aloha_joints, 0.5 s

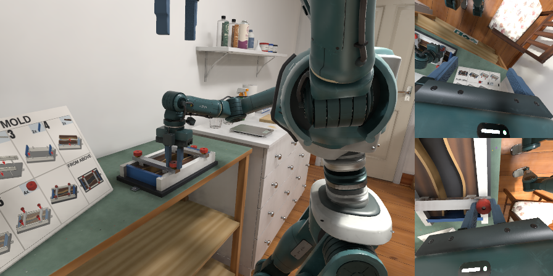R joints 63 15 -68 89 -117 102 160, 463 -30 923, 0 0 -100, -100 8 0, 29. L joints -11 136 47 100 -38 103 -139, 332 251 1309, 0 0 -100, 0 100 0, 110. Torso joints 429. Base. Camera 125 728 1262, 28 -92 -28, -95 -30 4
[-0.190, 2.376, 0.819, 1.753, -0.668, 1.806, -2.418, 1.00, 1.107, 0.261, -1.188, 1.547, -2.036, 1.788, 2.798, 0.27, 0.429, 0.000, 0.000, 0.000]

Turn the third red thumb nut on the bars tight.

[-0.190, 2.376, 0.819, 1.754, -0.669, 1.806, -2.418, 1.00, 1.173, 0.284, -1.274, 1.546, -1.960, 1.726, 2.091, 0.38, 0.429, 0.000, 0.000, 0.000]
